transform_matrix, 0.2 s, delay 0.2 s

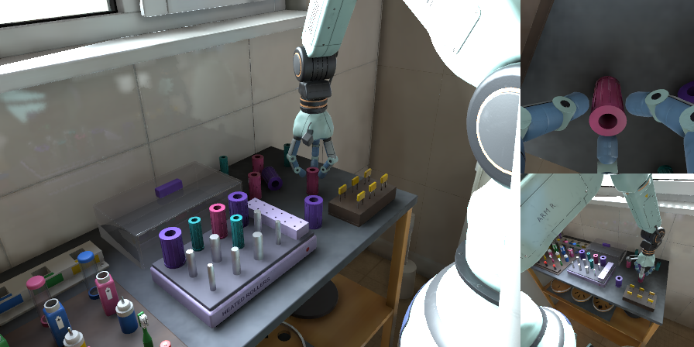R 465 -237 823, 0 0 -100, 100 4 0, 35, tips 0 -25 146, 22 13 146, -22 13 146. Base. Camera -95 445 1272, 66 -60 -46, -69 -72 -5
matrix: -0.036 0.999 0.000 0.465 0.999 0.036 -0.003 -0.237 -0.003 0.000 -1.000 0.823; gripper: 0.035; thumb: 0.000 -0.025 0.146; index: 0.022 0.013 0.146; middle: -0.022 0.013 0.146
base: 0.000 0.000 0.000

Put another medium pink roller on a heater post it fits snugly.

matrix: -0.036 0.999 0.001 0.464 0.999 0.036 -0.003 -0.236 -0.003 0.001 -1.000 0.821; gripper: 0.028; thumb: 0.000 -0.024 0.146; index: 0.020 0.012 0.146; middle: -0.019 0.011 0.146
